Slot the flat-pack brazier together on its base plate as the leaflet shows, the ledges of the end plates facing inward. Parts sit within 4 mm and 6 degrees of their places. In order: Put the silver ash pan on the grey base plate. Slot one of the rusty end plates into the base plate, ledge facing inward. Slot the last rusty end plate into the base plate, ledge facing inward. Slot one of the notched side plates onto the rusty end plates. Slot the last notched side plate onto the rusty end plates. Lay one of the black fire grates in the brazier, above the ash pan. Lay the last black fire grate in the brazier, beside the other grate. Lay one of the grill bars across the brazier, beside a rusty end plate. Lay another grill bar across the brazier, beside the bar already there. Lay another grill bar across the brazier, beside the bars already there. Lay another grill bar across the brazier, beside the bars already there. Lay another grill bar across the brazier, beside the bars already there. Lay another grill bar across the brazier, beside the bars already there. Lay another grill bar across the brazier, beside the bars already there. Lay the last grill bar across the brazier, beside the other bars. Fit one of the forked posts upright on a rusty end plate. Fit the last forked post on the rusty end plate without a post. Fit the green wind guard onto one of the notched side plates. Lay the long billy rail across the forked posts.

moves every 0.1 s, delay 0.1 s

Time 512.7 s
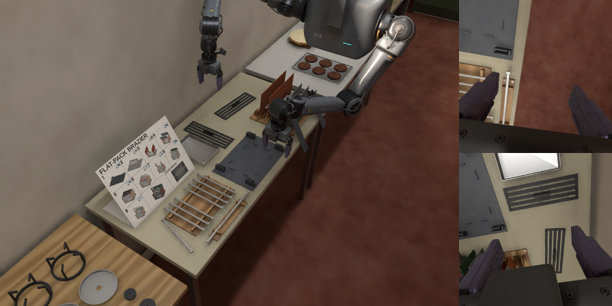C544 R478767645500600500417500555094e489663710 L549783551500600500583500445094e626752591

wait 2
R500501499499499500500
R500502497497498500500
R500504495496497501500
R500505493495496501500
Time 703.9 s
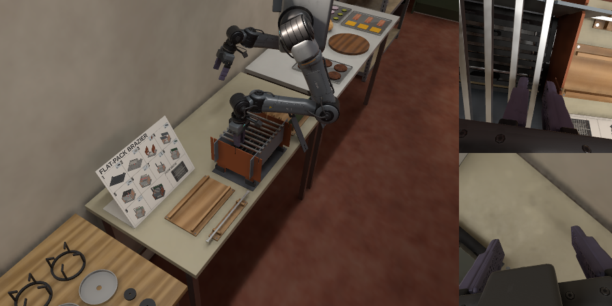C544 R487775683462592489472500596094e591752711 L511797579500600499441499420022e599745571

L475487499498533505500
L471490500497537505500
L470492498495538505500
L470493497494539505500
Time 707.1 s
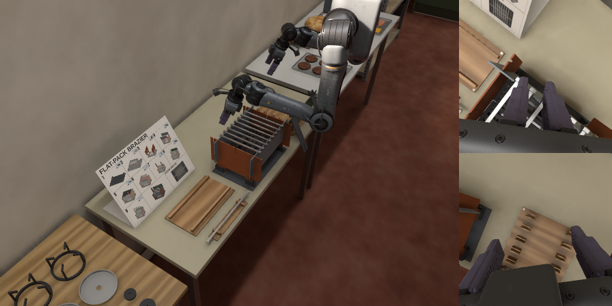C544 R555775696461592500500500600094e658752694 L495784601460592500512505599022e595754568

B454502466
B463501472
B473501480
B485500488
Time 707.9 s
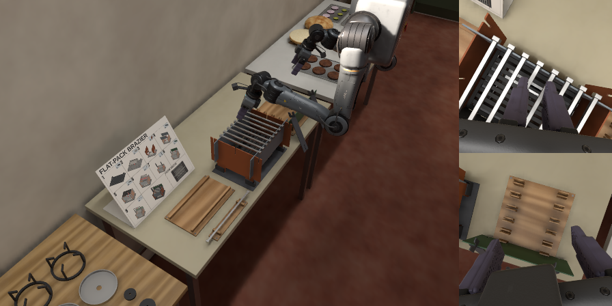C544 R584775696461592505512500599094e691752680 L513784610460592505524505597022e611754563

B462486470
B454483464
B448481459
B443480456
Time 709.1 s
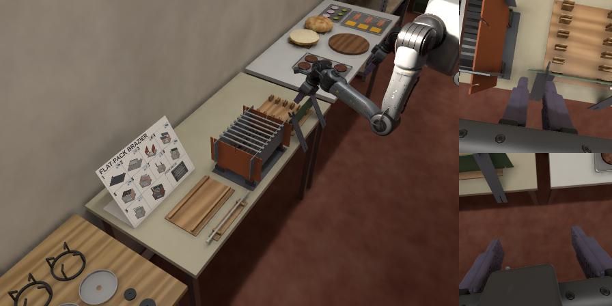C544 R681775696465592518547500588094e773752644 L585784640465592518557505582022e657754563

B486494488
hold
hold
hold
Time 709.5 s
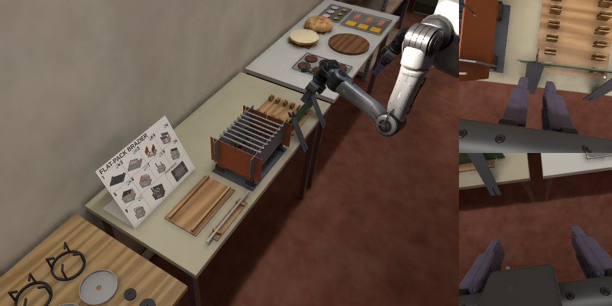C544 R689775694466592520549500587094e782752639 L591784642465592519559505580022e663754562

hold
hold
hold
L500514499500500500540
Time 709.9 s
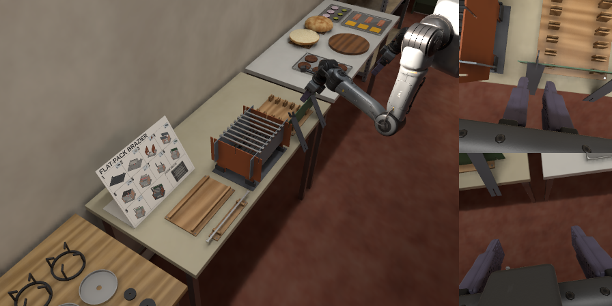C544 R689775695466592520549500587094e781752639 L590784642465592520559505580022e662754562

L501530499
L501542498
L501548498500499500500
L501552498e484494486
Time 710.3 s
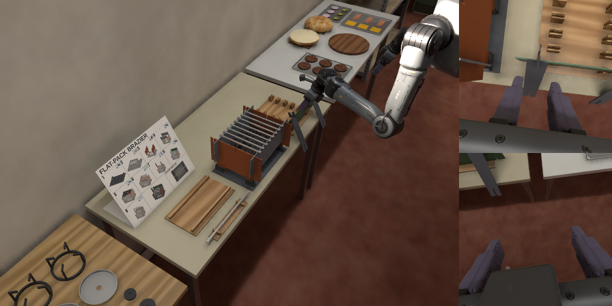C544 R689775695466592520549500587094e781752639 L591799642465592519559505581042e658752556

L501550498e488496493
L501542499501499500500e491498498
L499531500e494499502
L499516500e498500502
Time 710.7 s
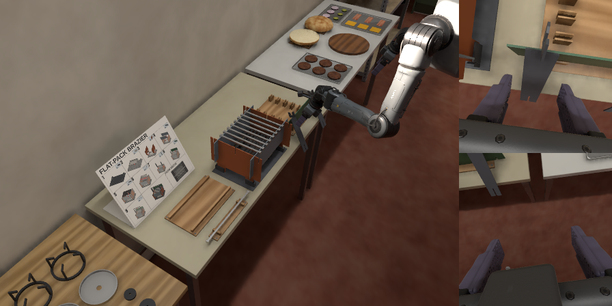C544 R689775695466592520549500587094e782752639 L591819641465592519557505582062e652750552

hold
hold
L500500500
L499502500
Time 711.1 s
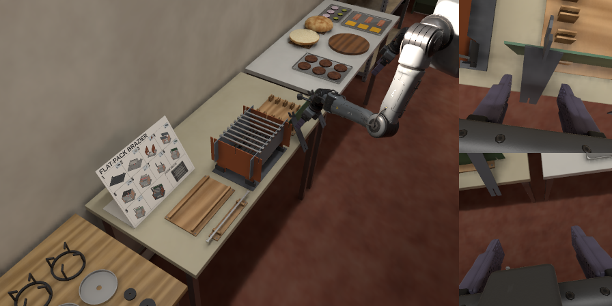C544 R689775695466592520549500587094e781752639 L591822641465592519558505582062e651750553

L496510502
L493519505
L492521506500500501500
L493517504
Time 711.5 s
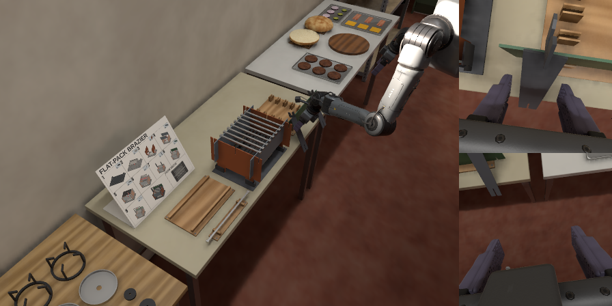C544 R689775695466592520549500587094e782752639 L589828643465592519558505582062e650750555

L496510501
hold
hold
hold
L500500500500500500460
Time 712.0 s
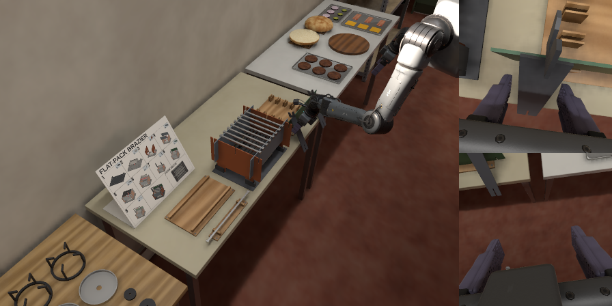C544 R689775695466592520549500587094e782752639 L587831643464592519558505582062e648750558

L500500500500500500460
L500500500500500500460
hold
L500500500500500500460
L500500500500500500490
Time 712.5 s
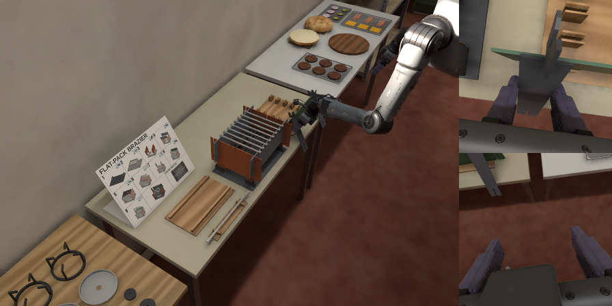C544 R689775695466592520549500587094e781752639 L587831643464592519558505582043e648750558

L500500500500500500490
L500500500500500500490
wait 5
L500487500e504501498
L500472500e506500494
L499459501e506500492
L498449500e507501493
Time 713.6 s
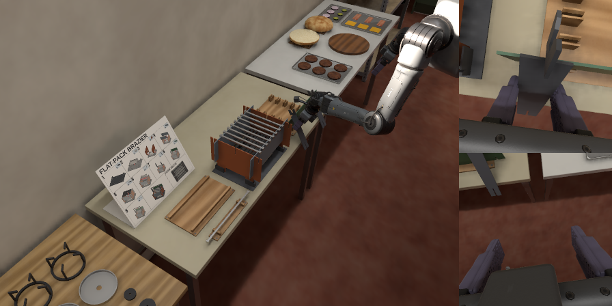C544 R689775695466592520549500587094e781752639 L587825643465592519558505582043e649750557

L498445500501500502500e509501494
L496445500502500503500e509501496
L494445500503500504500e509501500
L491445499504500504500e510503504
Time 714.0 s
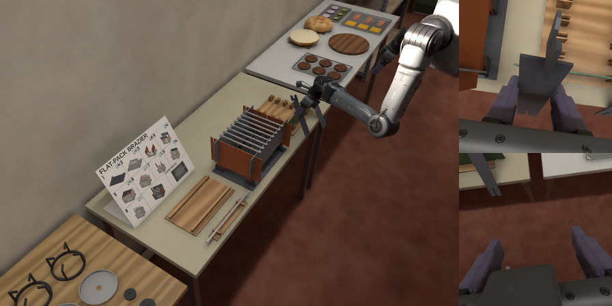C544 R689775695466592520549500587094e781752639 L586802643462590521558505582043e653751554

L489447498504500504500e511504510
L484448496504499505500e513506518
L478449495504499505500e514507528
L473453492504500505500e511505538
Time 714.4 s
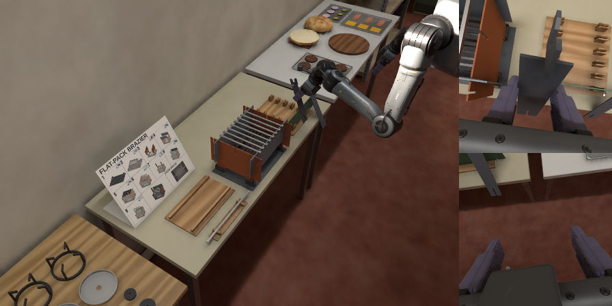C544 R689775695466592520549500587094e782752639 L581778642456586526557504582043e658753559

L465461489504500505500e502502544
L458470486503500505500e492499544
L453481484503500504500e481496533
L451490482504499504500e470493514
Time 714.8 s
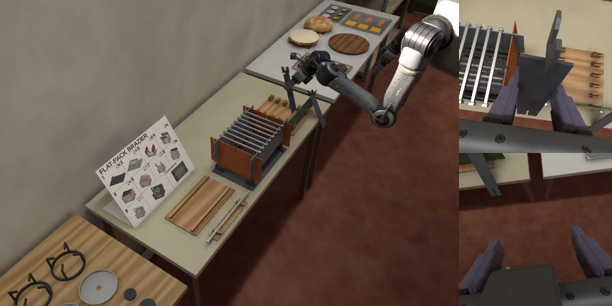C544 R689775695466592520549500587094e782752639 L566761637450581531557504582043e660754578

L450495477504499505500e467494499
L452496474504500505500e468494488
L455497471504500505500e469492481
L457496467504500505500e474492480
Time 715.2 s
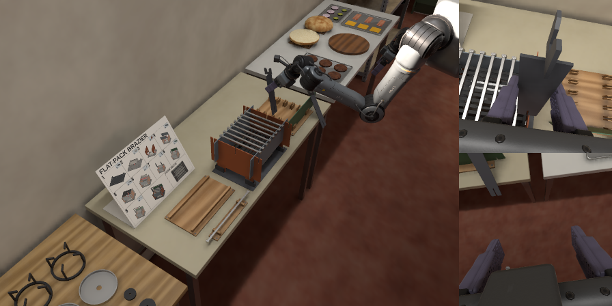C544 R689775695466592520549500587094e781752639 L544758627444575535556503583043e646751580

L461497462504500505500e479493481
L465497459504499505500e480491471
L469497456503499505500
L472497453503500505500
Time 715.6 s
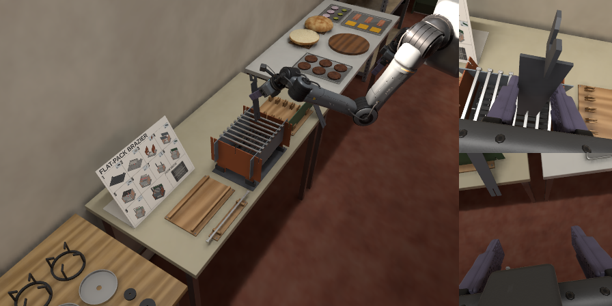C544 R689775695466592520549500587094e781752639 L526757611439569540556501583043e636747569

L475498453504500504500e488492479
L476498452504500504500
L477500451503500505500e491488468
L479503452503499504500e493487466
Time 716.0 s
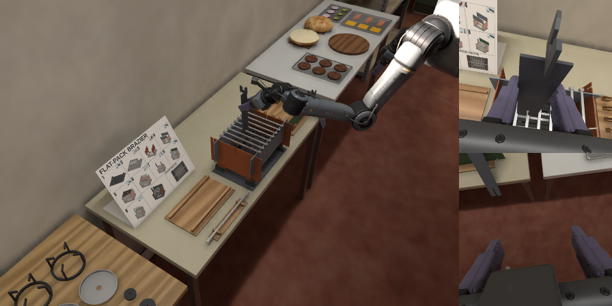C544 R689775695466592520549500587094e781752639 L515756590435562544556500583043e630743558

L484509462502499503500e495487469
L488512475e498489472
L494509487e499493483
hold
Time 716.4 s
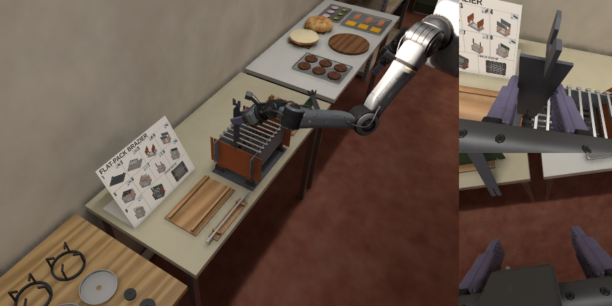C544 R689775695466592520549500587094e781752639 L507760574432558545555500583043e627737544

L500499500
hold
hold
hold
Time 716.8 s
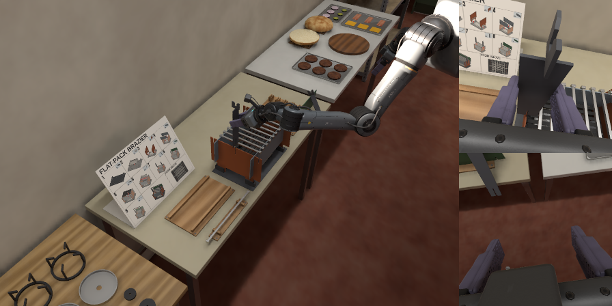C544 R689775695466592520549500587094e781752639 L506760572432558545555500584043e627737543

L500503501500500501500
L501507501e505501495
L501510501499500501500e505500492
L500510500e504499493
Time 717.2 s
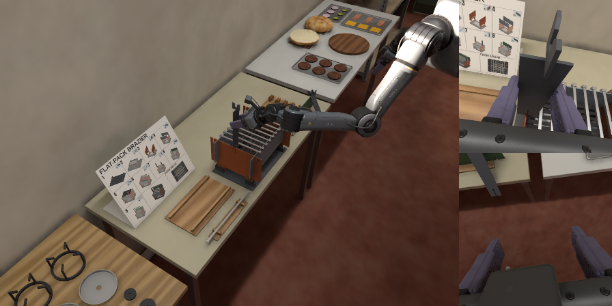C544 R689775695466592520549500587094e781752639 L507763573431557545555501583043e628737542

L500510500500500501500e503499494
L500512499e503499494
L500517500e503498493
L500522500e502496491
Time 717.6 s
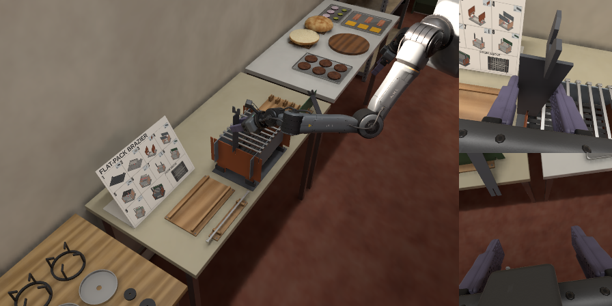C544 R689775695466592520549500587094e781752639 L507768573431557544555502584043e629736539

L501526500e501494489
L500528500e499493489
L500527499e497494492
L500521499e497495494
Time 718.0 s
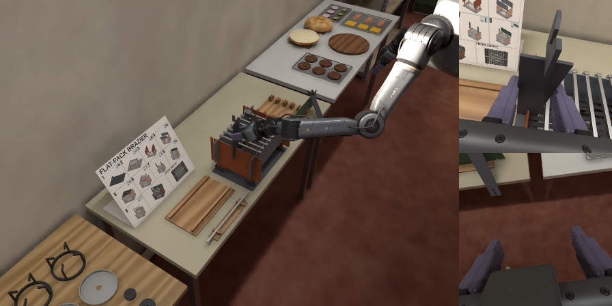C544 R689775695466592520549500587094e782752639 L507781573431557544555502583043e629734535

L500511499
L500503500
L500500500
hold
L500501500499500500519
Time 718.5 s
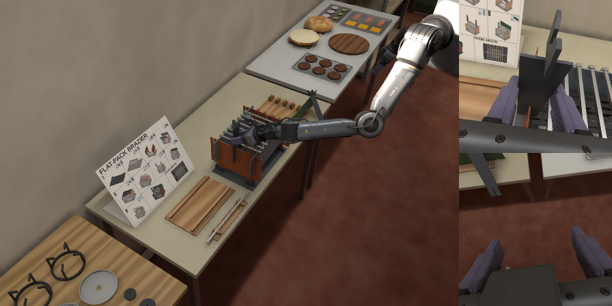C544 R689775695466592520549500587094e782752639 L507785573431557544555502583043e629733533

hold
hold
hold
hold
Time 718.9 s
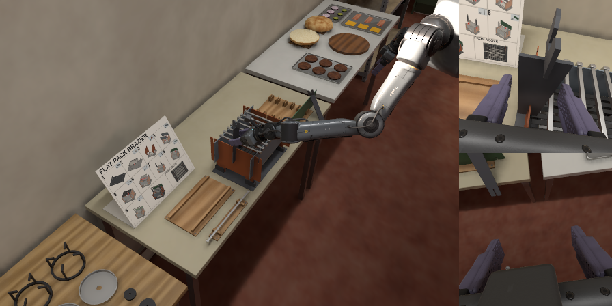C544 R689775695466592520549500587094e781752639 L507785573431557544555502583062e628733533

hold
hold
hold
L507489496
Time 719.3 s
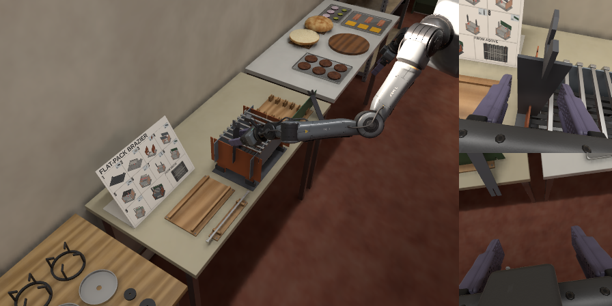C544 R689775695466592520549500587094e781752639 L507785573431557544555502583062e629733533

L516479494
L530481500
L543487510501500500500e541513488
L549497518e545516494
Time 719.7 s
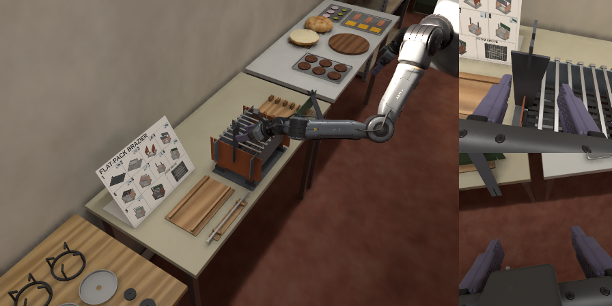C544 R689775694466592519549500587094e781752639 L516777573431557544555503584062e636734528

L549505522500500500500e543514499
L547509525499500499500e540512502
L546512526499501498500e537510504
L545513527499501498500e535509506
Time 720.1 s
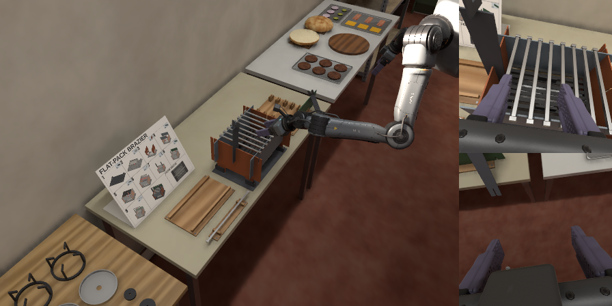C544 R689775695466592520549500587094e781752639 L538780582431558543555503584062e656740527

L544514528498500497500e534507507
L544515529498500497500e533506509
L543516530498500498500e532506511
L542516531498500498500e530505512
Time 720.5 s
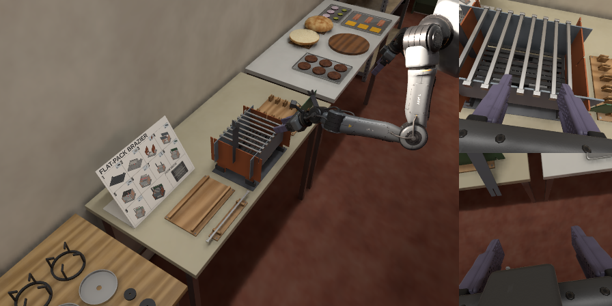C544 R689775695466592520549500587094e782752639 L558786595434562542555503583062e671743530

L540515532498501497500e523501506
L539515534498501497500e509496495
L538515535499500498500e497494488
L536516536499500498500e487496490
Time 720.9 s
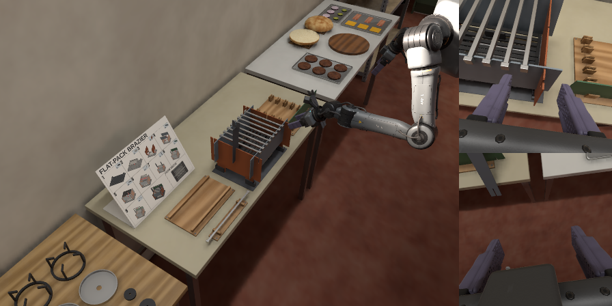C544 R689775695466592520549500587094e782752639 L576793610437566540556503583062e681744532

L535516538498500497500e479499496
L533515540498500497500e474503504
L532515541498500498500e471507511
L531516542498500498500e469510519
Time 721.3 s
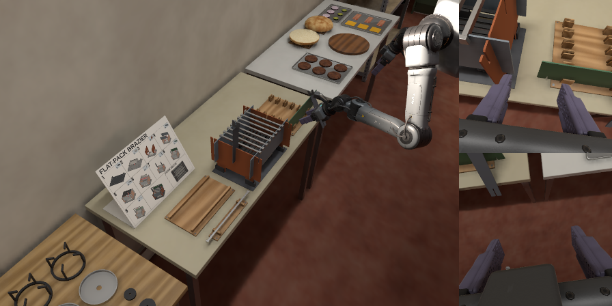C544 R689775695466592520549500587094e782752639 L592800627439569539556503583062e673743530

L529515543498500497500e469511527
L527515545498500497500e470511533
L526515546498501497500e471511539
L525515546498501497500e473509542
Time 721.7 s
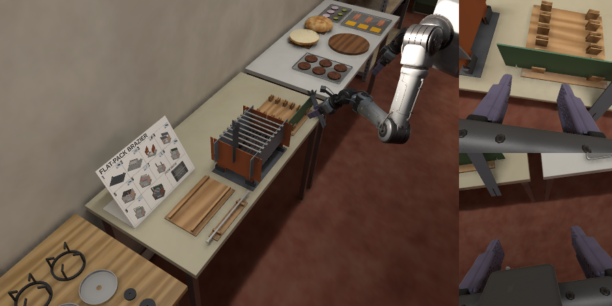C544 R689775695466592520549500587094e782752639 L605807647442573536556503583062e659748542

L524515546498500497500e476506546
L525515546498500497500e480504548
L525515546498500497500e484501549
L523516546498500497500e495501549
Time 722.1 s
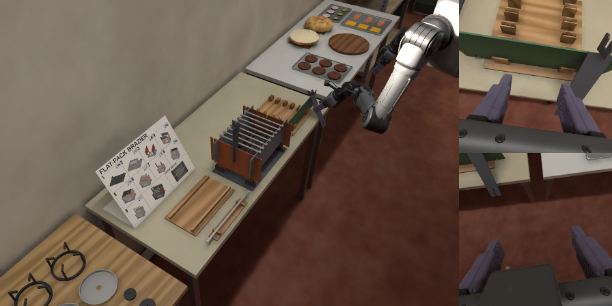C544 R689775695466592520549500587094e782752639 L616814667445576534556504583062e648751562

L521516545
L517515537499501498500
L511513528
L504508514500500499500
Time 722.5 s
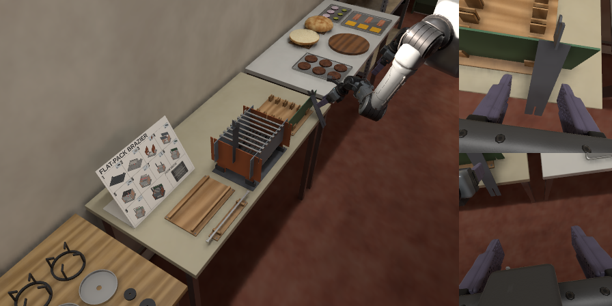C544 R689775695466592520549500587094e782752639 L624821685447578533557504582062e650751583

L502502504
hold
hold
L493510505
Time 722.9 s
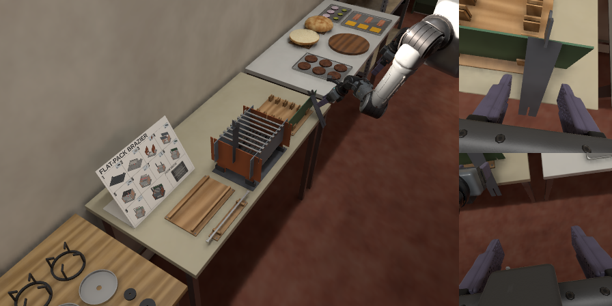C544 R689775695466592520549500587094e781752639 L625822687447579533557503582062e652751587

L487520510
L486521510501500499500
L488518508
L493512504
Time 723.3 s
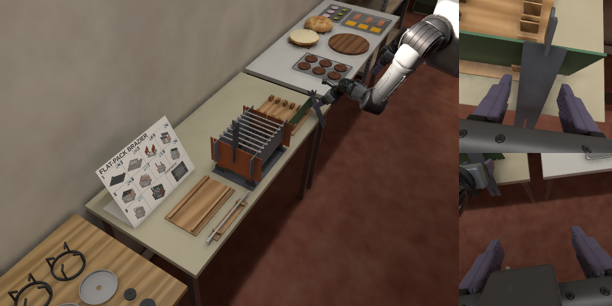C544 R689775695466592520549500587094e782752639 L620830691448579533557502582062e653751592

L498503502
hold
hold
hold
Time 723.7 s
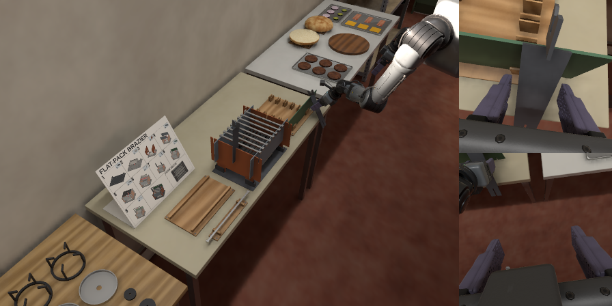C544 R689775695466592520549500587094e781752639 L618832692448579533557502582062e653750594

hold
L500500500500500500460
L500500500500500500460
L500500500500500500460
hold
L500500500500500500460
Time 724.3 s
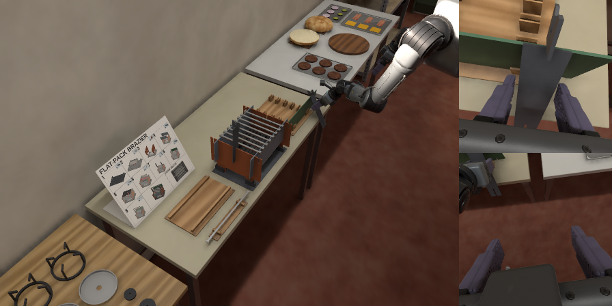C544 R689775695466592520549500587094e781752639 L618832692448579533557502582047e653750594

L500500500500500500490
L500500500500500500490
L500500500500500500490
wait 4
L500488500
L499474500
L497461499
